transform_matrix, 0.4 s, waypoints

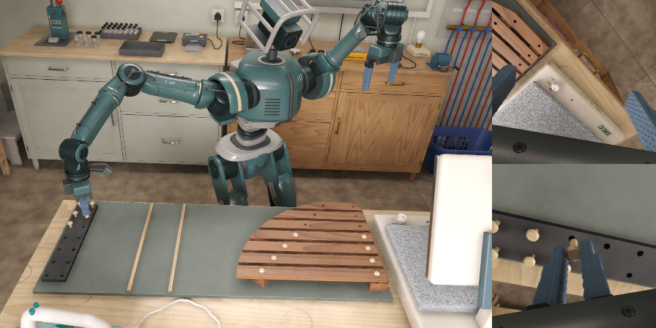R 91 -746 96, 0 0 -100, 99 -16 0, 15. L 414 117 451, 1 0 -100, 0 100 0, 110. Base. Camera 1175 -984 952, -66 52 -55, 59 81 5
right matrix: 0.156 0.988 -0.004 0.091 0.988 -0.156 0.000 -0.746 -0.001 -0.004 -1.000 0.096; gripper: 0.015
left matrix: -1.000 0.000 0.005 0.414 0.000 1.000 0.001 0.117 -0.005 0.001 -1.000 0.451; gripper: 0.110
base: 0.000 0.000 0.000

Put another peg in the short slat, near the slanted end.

right matrix: -0.301 0.954 0.000 0.182 0.954 0.301 -0.001 -0.613 -0.001 0.000 -1.000 0.119; gripper: 0.000
left matrix: -1.000 0.000 0.005 0.414 0.000 1.000 0.000 0.117 -0.005 0.000 -1.000 0.451
